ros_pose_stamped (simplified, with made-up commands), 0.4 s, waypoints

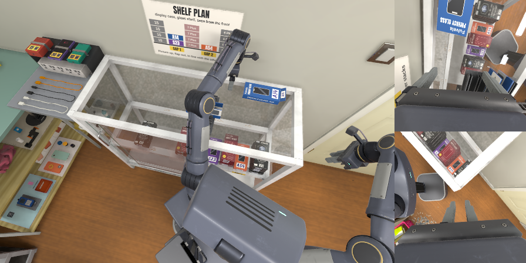R 526 -97 1232, -1 26 -97, 100 2 0, 23. L 498 466 1223, 0 0 -100, -72 -70 0, 110. Base. Camera -43 51 1949, 27 35 -90, 78 -62 -1
right_pose: {position: {x: 0.5258, y: -0.0966, z: 1.2319}, orientation: {x: -0.693, y: -0.710, z: -0.089, w: 0.094}}
right_gripper: {position: 0.0226}
left_pose: {position: {x: 0.4977, y: 0.4658, z: 1.2230}, orientation: {x: 0.921, y: -0.389, z: -0.001, w: 0.002}}
left_gripper: {position: 0.1099}
base: {forward: 0.0000, left: 0.0000, turn_left: 0.000}

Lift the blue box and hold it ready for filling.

right_pose: {position: {x: 0.5234, y: -0.0956, z: 1.2334}, orientation: {x: -0.692, y: -0.711, z: -0.089, w: 0.093}}
left_pose: {position: {x: 0.4953, y: 0.4669, z: 1.2238}, orientation: {x: 0.922, y: -0.388, z: -0.001, w: 0.002}}
base: {forward: 0.0437, left: -0.0717, turn_left: -0.124}
